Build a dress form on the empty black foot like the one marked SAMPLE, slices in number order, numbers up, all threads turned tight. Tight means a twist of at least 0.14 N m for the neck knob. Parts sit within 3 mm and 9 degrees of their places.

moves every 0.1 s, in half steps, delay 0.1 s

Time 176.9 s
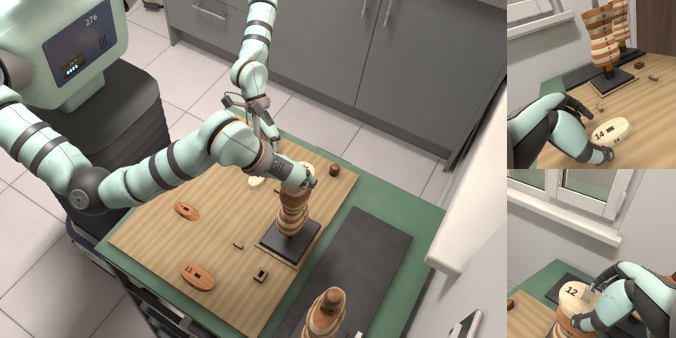C555 R521683371524589539584501445030t512510605i512568605m506537553e424677362 L503730421473589463418499558034t513493605i513428606m506464563e503668521

R496518499
R496506501
hold
hold
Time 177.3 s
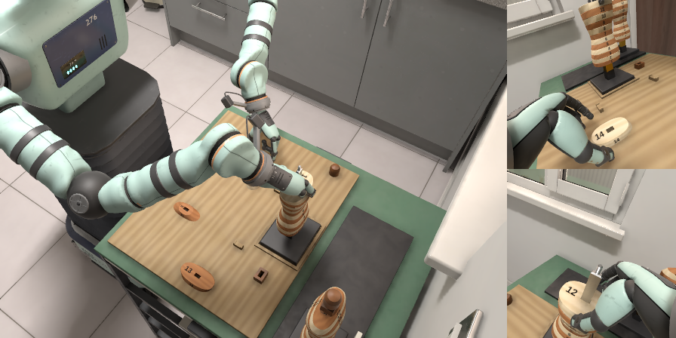C555 R521688371525589539584501445030t512510605i512568605m506537553e422681362 L503729421473589463418500558034t513493605i513428606m506464563e503668521

hold
R498498500t500509499i501491499
Rt499500500i500499500
Rt500499500i500501500
Rt500499500i500502500
Rt500499500i500502500
R496498499t500498500i500503500
R490494491t500491500i500508500m500499504
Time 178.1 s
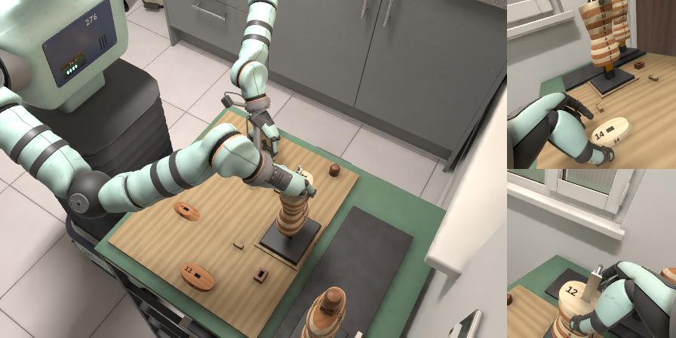C555 R521688371524589539584501445034t512508604i512571605m506537553e422681362 L503730421473589463418499558034t513493605i513428606m506464563e503668521

R482488481i500507500m500500505
R470484470500502500500t500495500m500501506
R458484461500506500500m500500505
R452492466500516500500m500500505
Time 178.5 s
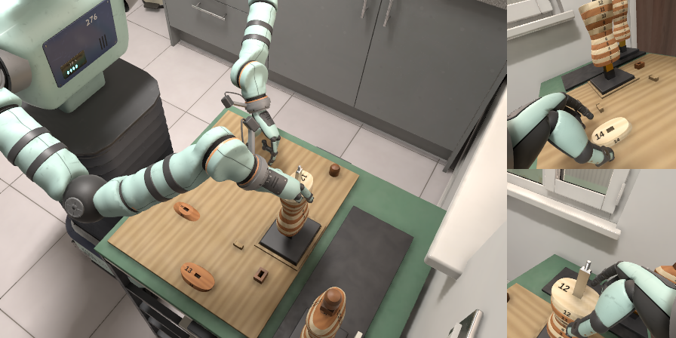C555 R518687367525589538583501445045t512500605i512578605m506537557e420681360 L503730421473589463418499558034t513493605i513428606m506464563e503668521

R450506476500524500500t501500500
R452522485500530500500
R457532492500534500500
R458534494500538500500
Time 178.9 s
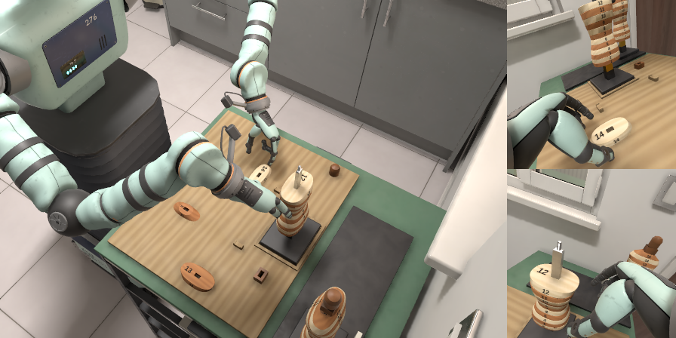C555 R508689360531589534573500431045t513500605i512578605m506537562e412688356 L503730420473589463418499558034t513493605i513428606m506464563e503668521

R458534496500538502500
R458534496500536502500
R458534494500538500500
R458536494500538500500
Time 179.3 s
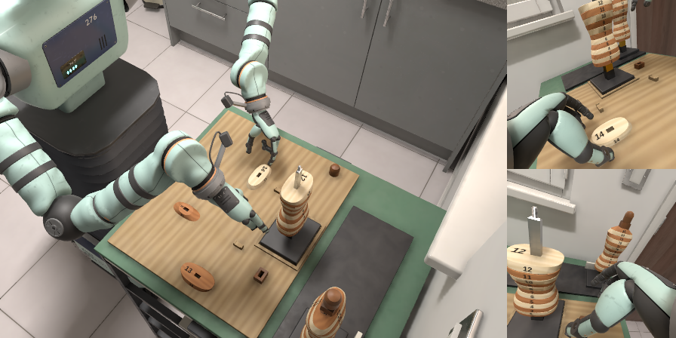C555 R499697359539589523551500414045t513500605i512578605m506537562e406697359 L503730421473589463418499558034t513493605i513428606m506464563e503668521

R460536497500536502500
R460536495500538502500
R460536497500538500500
R458534496500538500500
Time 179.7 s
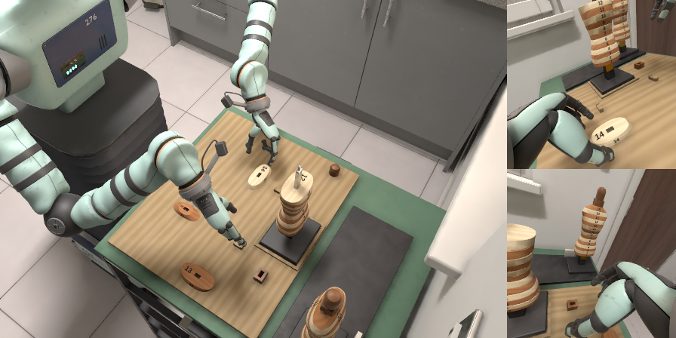C555 R490705357544589512524501403045t513500605i512578605m506537562e402706366 L503730421473589463418499558034t513493605i513428606m506464563e503668521

R458534494500538502500
R460536495500538502500
R460536495498538501500
R460536495498538501500e487520536
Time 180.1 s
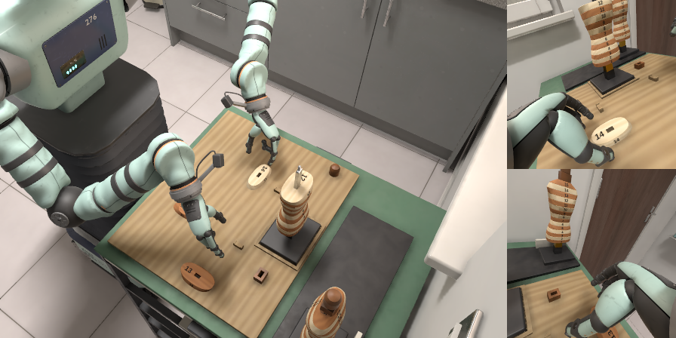C555 R481713355546589499496501400045t513500605i512578605m506537562e398713375 L503730421473589463418499558034t513493605i513428606m506464563e503668521

R460534495500538500500e490518535
R460534495500538500500e491516539
R460536495500538502500e493514539
R462532495500536502500
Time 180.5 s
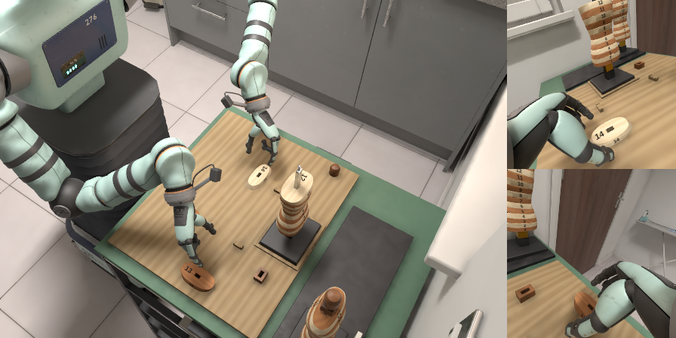C555 R473722353543589486467501406045t513500605i512578605m506537562e395717384 L503730421473589463418499558034t513493605i513428606m506464563e503668521

R466530496500532500500 L498498500
R474522498500524500500
R482512498500516500500
R490506498
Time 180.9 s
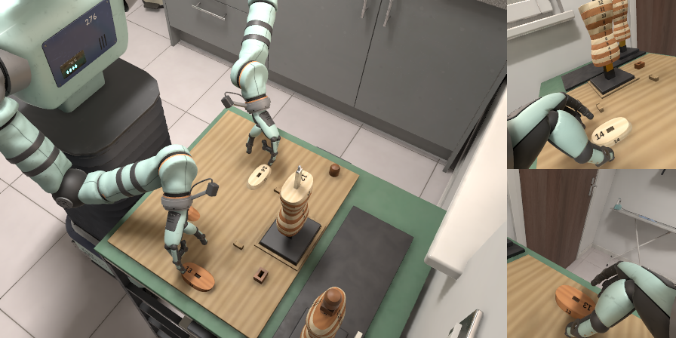C555 R466729352539589476446501416045t513500605i512578605m506537562e393720391 L503730421473589463418499558034t513493605i513428606m506464563e503668521

R496500499
hold
hold
hold
R499504494
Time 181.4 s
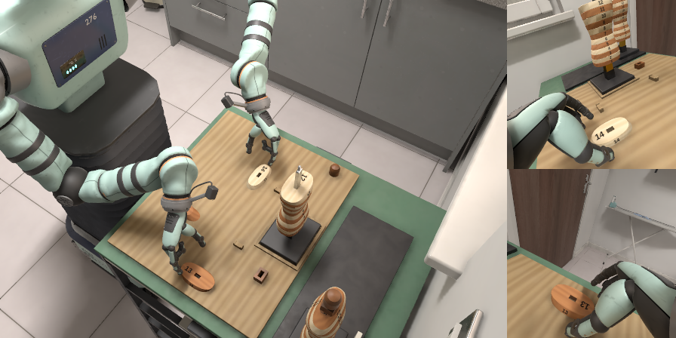C555 R465730352538589475443501418045t513500605i512578605m506537562e393720392 L503730420473589463418499558034t513493605i513428606m506464563e503668521

R502514484
R506524475
R509532471498500500500
R505532477
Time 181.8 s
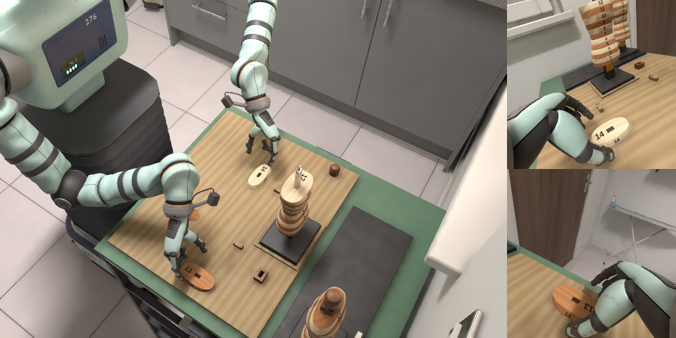C555 R466733349538589475443500418045t513500605i512578605m506537562e393719389 L503730421473589463418500558034t513493605i513428606m506464563e503668521

R503526486500500500500
R499516494
R498508500
R498502501
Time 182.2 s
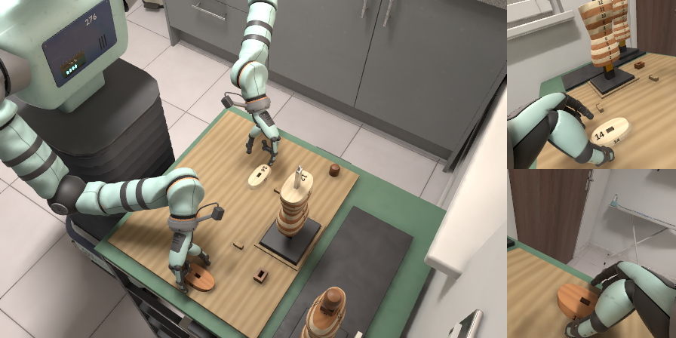C555 R467740345537589474443499418045t513500605i512578605m506537562e392719386 L503730420473589463418499558034t513493605i513428606m506464563e503668521

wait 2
Rt500504500i501495500
hold
Rt500504500
Rt500504500i500495500
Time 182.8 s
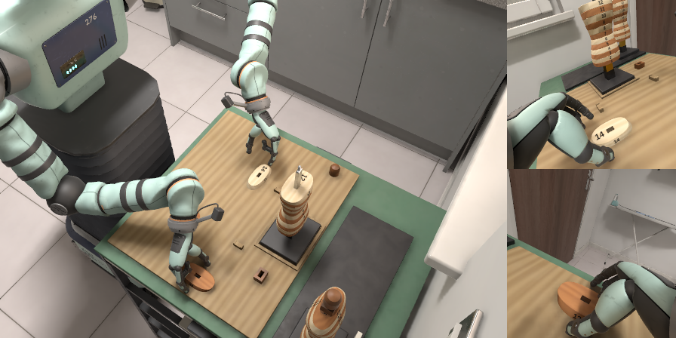C555 R467740345537589474443500418041t513503605i513575605m506537562e392719386 L503730420473589463418499558034t513493605i513428606m506464563e503668521

Rt500504500i500495500
Rt500504500i500495500
Rt500504500i500495500
Rt500504500i500495500
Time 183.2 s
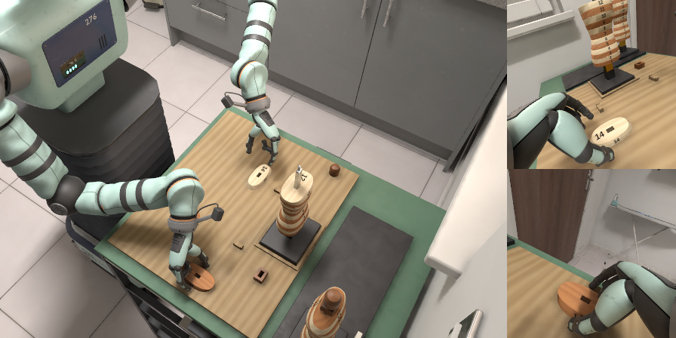C555 R467740345537589474443500418034t513506605i513569605m506537562e392719386 L503730420473589463418499558034t513493605i513428606m506464563e503668521

Rt500504500i500495500
Rt500504500i500495500
Rt500504500i500495500
Rt500503500i500497500
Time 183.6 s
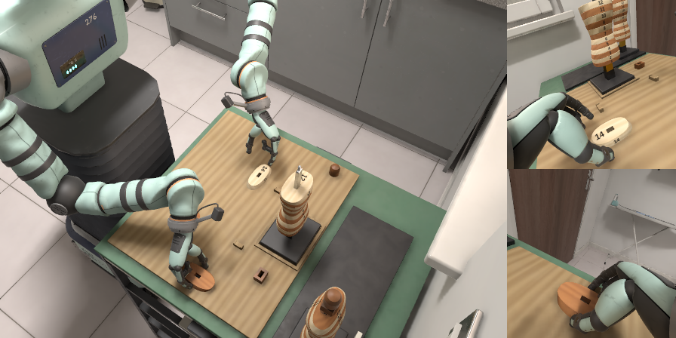C555 R467740345537589474443500418028t513510605i513564606m506537562e392719386 L503730420473589463418499558034t513493605i513428606m506464563e503668521

Rt500509499i501492498m500500499
Rt500515498i501486497m500500497
R498492500t501517497i502484496
R500482500500498500500t501518497i502483496m500500497
R503470503500492500500m500500497
R511456505500486500500
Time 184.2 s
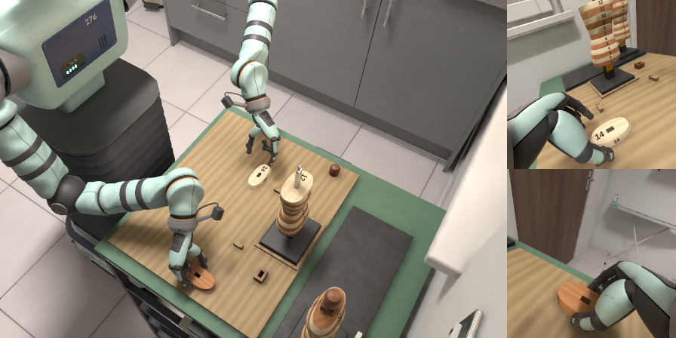C555 R467739345537589474444500417025t513512604i513563605m506537559e392719386 L503730420473589463418499558034t513493605i513428606m506464563e503668521

R519446505500478500500m500500497
R523444505500468500500e506488466
R527442506500464500500e506484458
R529444507500462500500m500500498
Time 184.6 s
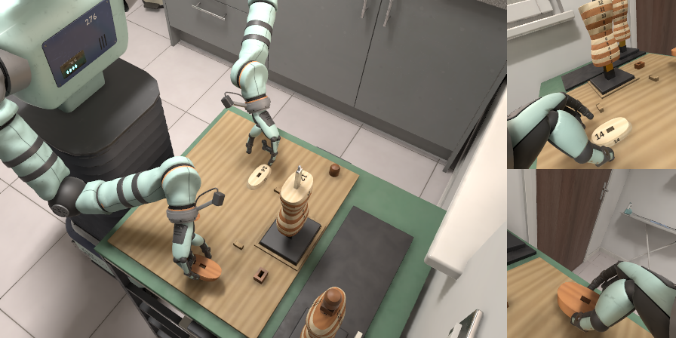C555 R472728346541589481459499409025t513512604i514563605m506537556e394717382 L503730421473589463418499558034t513493605i513428606m506463563e503668521

R530444505500462498500
R529442507500462498500
R529442507500464500500m500501498
R529444507500464500500e517472461
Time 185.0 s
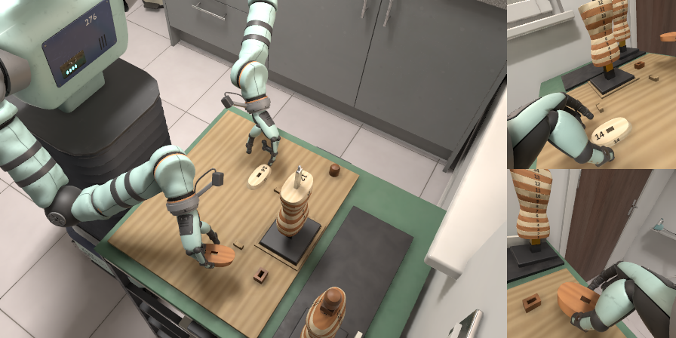C555 R479716348545589494487499401025t513512604i514563605m506537554e396713375 L503730420473589463418499558034t513493605i513428606m506464563e503668521

R529444507500462498500e516468457
R527442506500462498500e517468461
R527442506502464500500e520464466
R529442507502464500500
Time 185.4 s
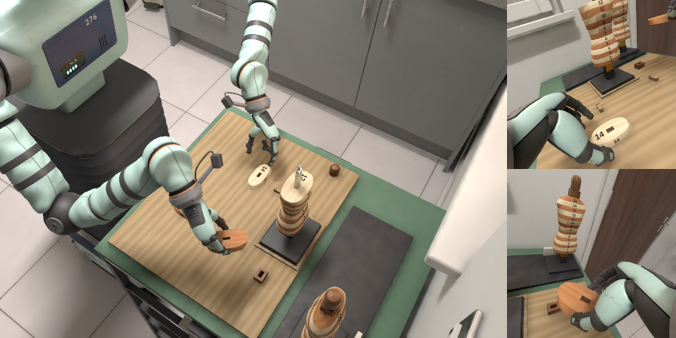C555 R486704350545589506515499401026t513512604i514563605m506538553e400707366 L503730420473589463418499558034t513493605i513428606m506464563e503668521

R529442507500462498500
R529444507500462498500
R529444507500464498500
R531442507500464498500
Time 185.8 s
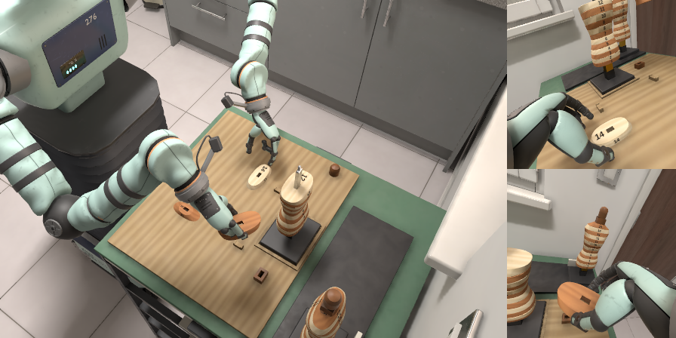C555 R493692352541589519543500410026t513512604i514563605m506538553e405698360 L503730420473589463418499558034t513493605i513428606m506464563e503668521

R531442507500462500500
R529442507500462500500
R529444507500464498500
R531444507502466499500
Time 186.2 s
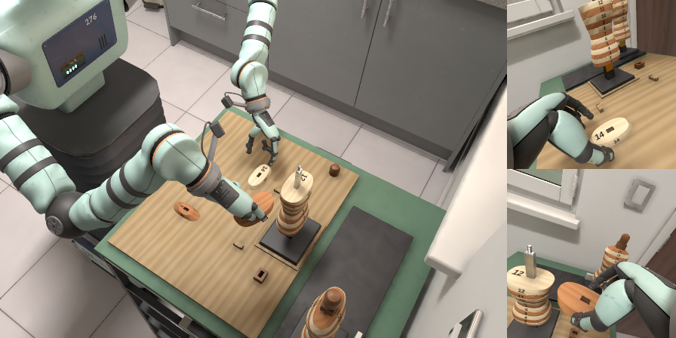C555 R500680354533590530567500426026t513512604i514563605m506538553e412688356 L503730420473589463418500558034t513493605i513428606m506464563e503668521

R535448508502470499500
R538454513500478498500
R534464512499488498500
R524478510500496500500
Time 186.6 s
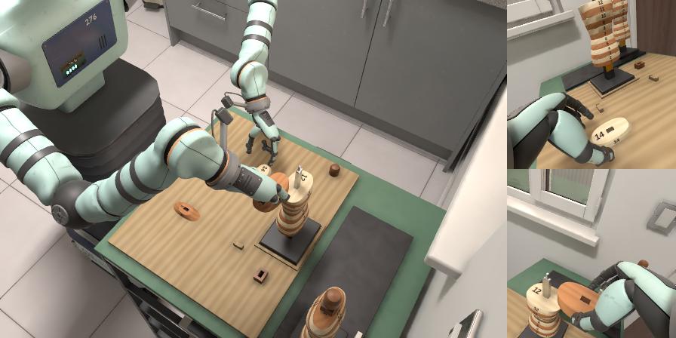C555 R509669357526589537582500443026t513512604i514563605m506538553e419676355 L503730420473589463418499558034t513493605i513428606m506464563e503668521

R513488507
hold
R498496501499500498500
hold
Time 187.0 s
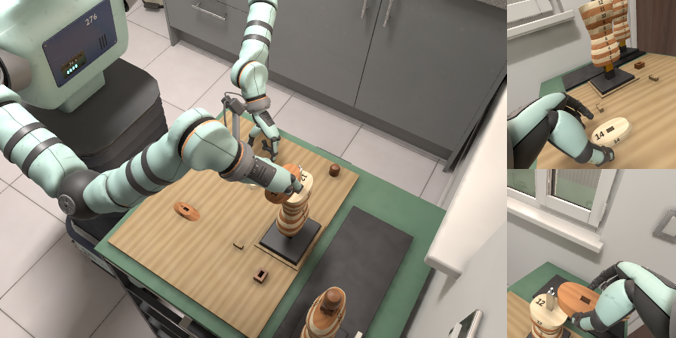C555 R513666358525589538583500445026t513512604i514563605m506538553e423672357 L503730420473589463418499558034t513493605i513428606m506464563e503668521

hold
R503496507 L497504493
R508496516 L498514483
R518498529t503517497i501483496 L496524474499500498500
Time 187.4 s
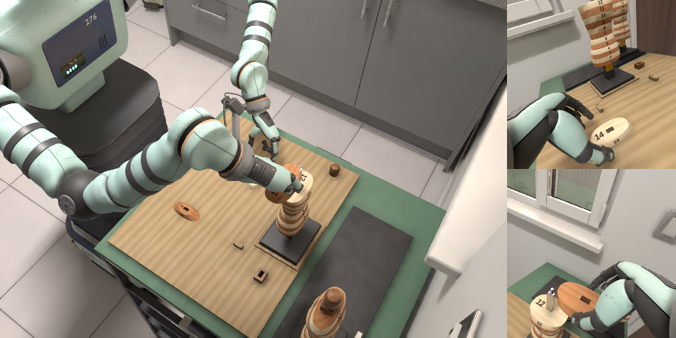C555 R513666359525589537583499445026t513512604i514563605m506538553e423672357 L503730420473589463418500558034t513493605i513428606m506463563e503668520

R524498538501502502500 L497532470
R525498541 L499532479
R522500538 L498526489
R514506526 L497516495
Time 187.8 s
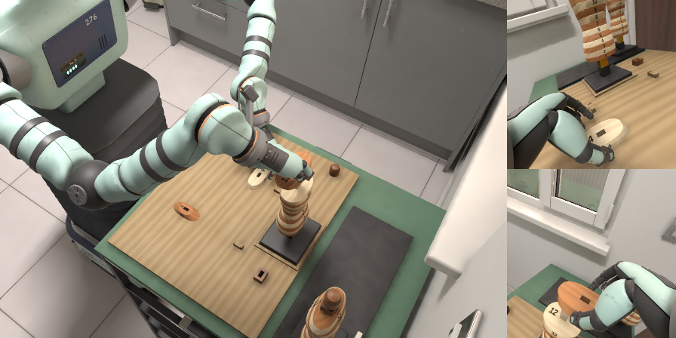C555 R519667366524589538583501444026t515512604i513563605m506538553e427670362 L503737414474589463419500558034t513493605i513428606m506463563e502675515

R505510514t500517497 L497508497
R499518506
R498526501
R498536500 L498498501
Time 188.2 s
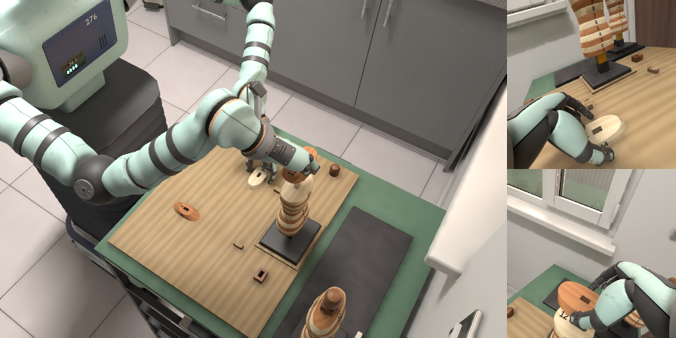C555 R521670370525589538583501444026t515512604i513563605m506538553e428671364 L503740413474589463419501558035t513493605i513428606m506463563e501677514

R498544500
R496550501
R496548501t499517497
R496534499
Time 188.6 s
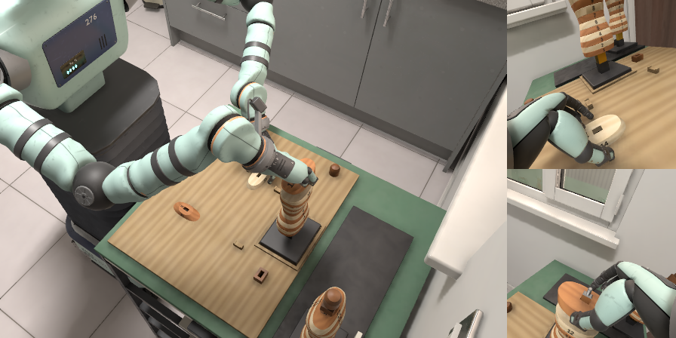C555 R521680370525589538583501444026t515512604i513563605m506538553e426677364 L503740414474589463418501558034t513493605i513428606m506463563e501677514

R498518500t499512498i501490498
Ri500494499
Rt498506499i501494499
Rt498506499i501494499
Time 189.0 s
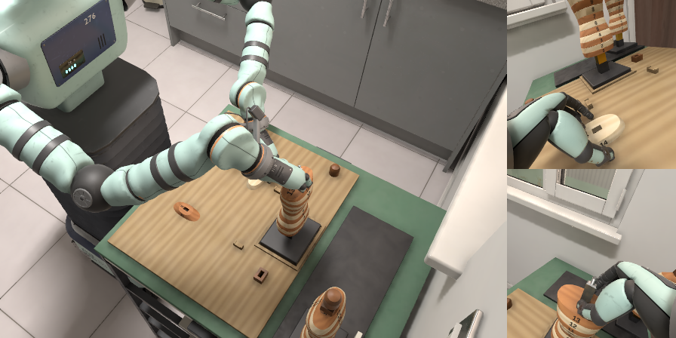C555 R521684371525589538583500444000t516529602i514546602m506538552e425679365 L503740414474589463418501558034t513493605i513428606m506463563e501677514

Rt498507499i501493499
Ri501493498
Rt497509498i501493498
Rt497510497i501492497 L500498498
hold
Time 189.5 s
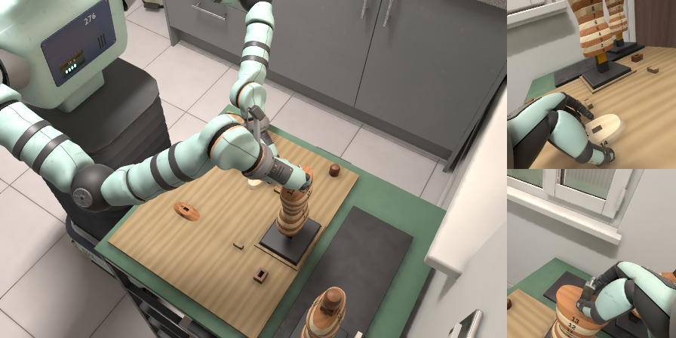C555 R521683370525589538583500444000t517530603i515544603m506538552e425679365 L503740414474589463418501558035t513493605i513428606m506463563e501677514

hold
R498508500t498507498i501493498
R498504500t499502499i500498499
R499500498t500499500i500501500 Lt499499500
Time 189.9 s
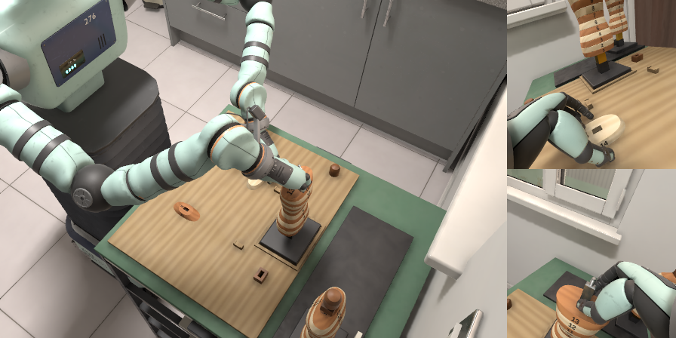C555 R521683370525589538583500444000t517530603i515544603m506538552e425679365 L503740414474589463418501558035t513494605i513428606m506463563e501677514

R498496500t500499500i500502500
R498492500t500498500i500502500
R498490501t500498500i500503500
R496488501t500494500i500507501m500500501 Lt499497500
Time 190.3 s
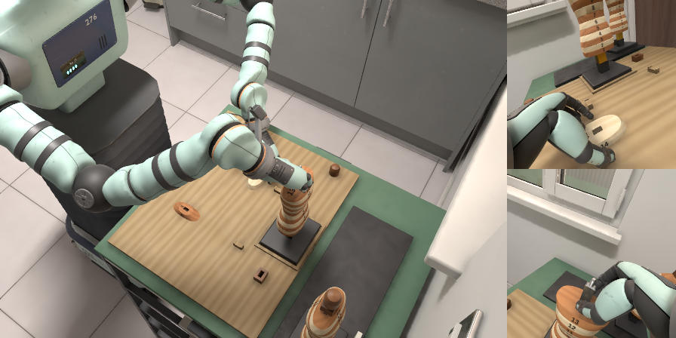C555 R521683370525589538583501444002t517527603i514546603m506538552e425679365 L503740413474589463418500558036t513494605i513428606m506463563e501677514

R496488501t498487501i499516502m500500502
Rt497486501i499518502m500499505
Rt497488501m500500505
Ri499508501m500500505
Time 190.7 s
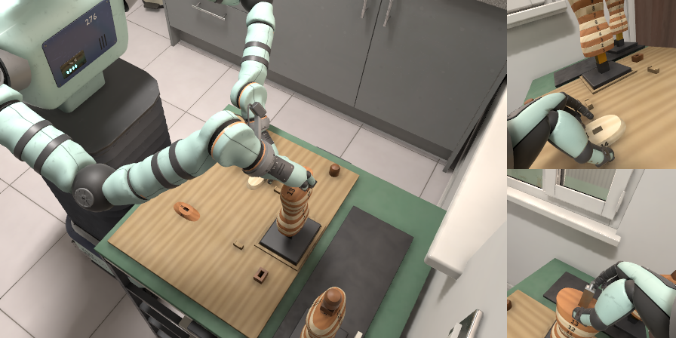C555 R521682370525589538583501444022t515516604i514562605m506537556e425678365 L503740414474589463418501558035t513493605i513428606m506463563e501677514

Rm500500505
Lt499498499
Ri500501500m500499503 Lt499497500i500502500
Rt499499501i500502500 Lt500495500i500504500
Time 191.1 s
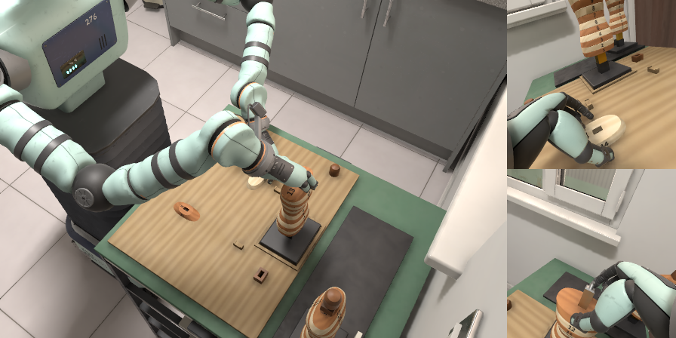C555 R521682370525589538583501444029t514511604i513567606m506537561e425678365 L503740414474589463418501558034t513492604i513428606m506463563e501677514

Lt500495500i500504500
Rt499499500i500501500 Li500504500
Lt500496500i500505500
Lt500496500i500505500
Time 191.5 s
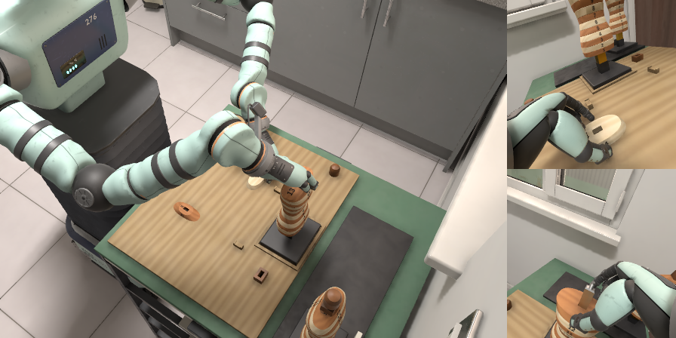C555 R521682370525589538583501444031t513510605i513569605m506537562e425678365 L503740414474589463418501558028t513489604i513433606m506463563e501677514

Lt500496500i500505500
Lt500496500i500506500
Lt500496500i500506500
Lt499496500i500501500
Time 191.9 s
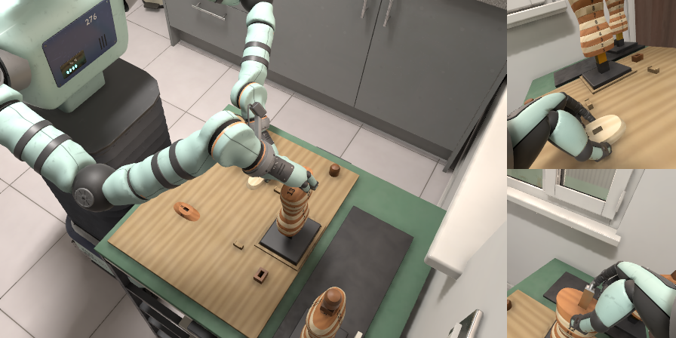C555 R521682370525589538583501444031t513509604i513569605m506537562e425678365 L503740414474589463418501558023t513486605i513438606m506463563e501677514

Lt500496500i501505499m500500499
Lt500490498i501511497m500500498
Lt501484497i502517496m500500497
Lt501483497i502516496
R497496497 L498496500t500488498i501512498m500500497
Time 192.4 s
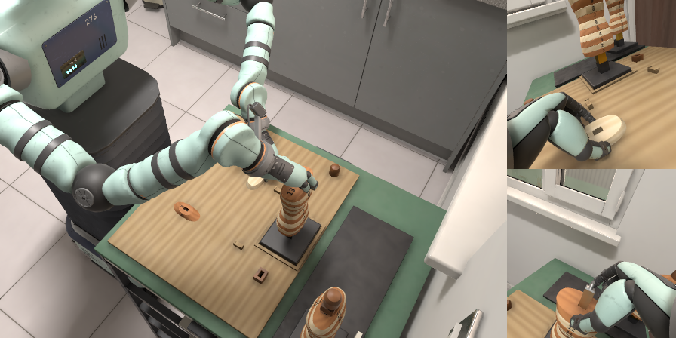C555 R521682370525589538583501444031t513509604i513569605m506537562e425678365 L503740414474589463418501558021t513485604i513441605m506463561e501677514

R492494492 L498488500t500492499i501507499m500500497
R484492482 L500476498
R470488468500498500500 L506456491m500500497
R458488459500494500500 L512436484e518452486
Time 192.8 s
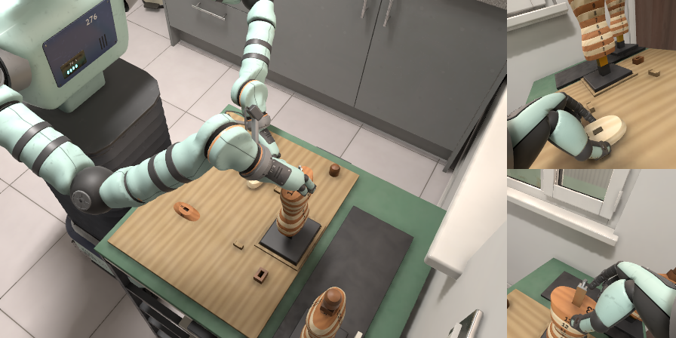C555 R519681367525589538583501444031t513509604i513569605m506537562e424678363 L504737413474589463418501558021t513485605i513440606m506463557e502676514

R455500457500486500500 L520422478
R454518460500476500500 L527414471m500500498
R459534466500470500500 L530412470500498500500
R462548469502466500500 L532408468
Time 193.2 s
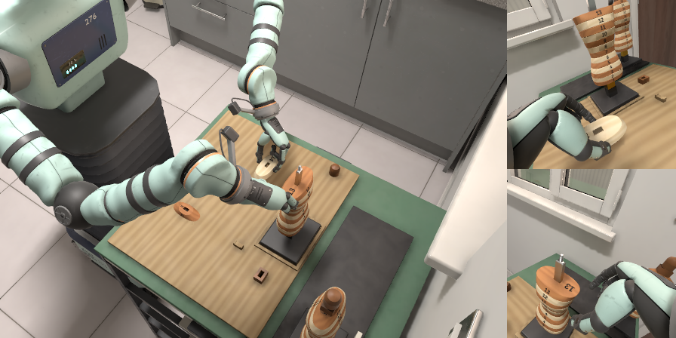C555 R510683358520589540590500456031t513509604i513569605m506537562e417682357 L509720408475589463418501558021t513485605i513440606m506463555e505664511

R464552469502464500500 L534408469
R464554471500464500500 L534408469500498500500
R463552473500464500500 L532408470
R464550479500464500500 L532408470e503446468
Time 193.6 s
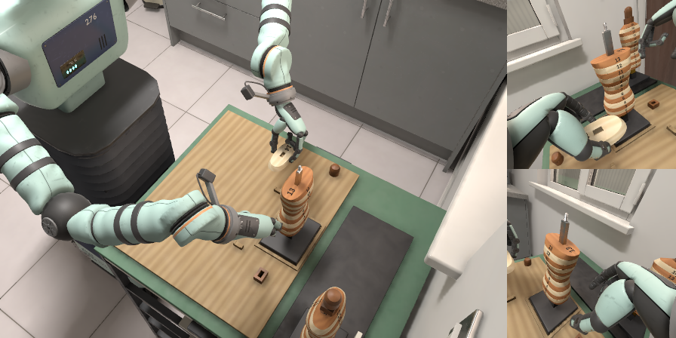C555 R502696352508589545598501482031t513509604i513569605m506537562e411686354 L517700401475589462417501556021t513485605i513440606m506463554e508652506

R460546495500464500500 L532408468500498500500
R458540511500464500500 L532410468
R457534527500464500500 L530412468
R454532539500464500500 L526418467
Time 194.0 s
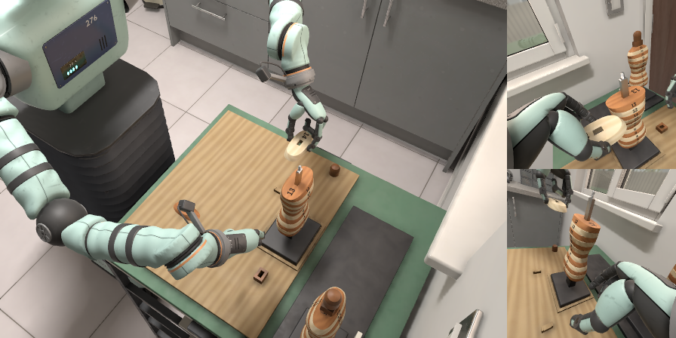C555 R493706351495589545599500510031t513509604i513569605m506537562e407689353 L525680393475589462417500556021t513485605i513440606m506463554e508641499

R453530544500464500500 L520432466500498498500
R452530546500464502500 L513448464
R453532544500462502500 L507468471
R455532545502462500500e492518515 L503482480t501492499m500499499
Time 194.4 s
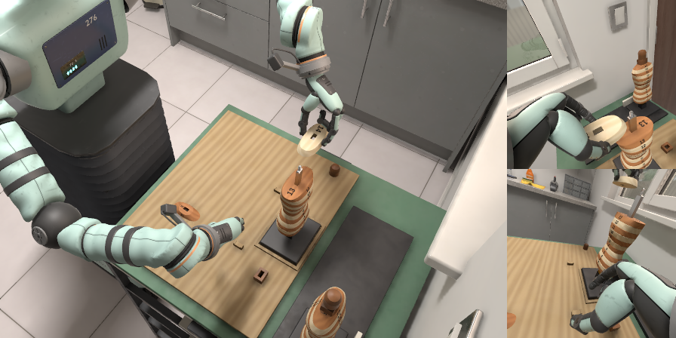C555 R482714361484589542593500537031t513509604i513569605m506537562e403695354 L529667385475589463417500555021t513485605i513440606m506463554e506635489

R454530547501464502500e492520517 L498492491
R454530549500464502500 L498496500i500508498
R454532549500464500500
R454530547502464500500
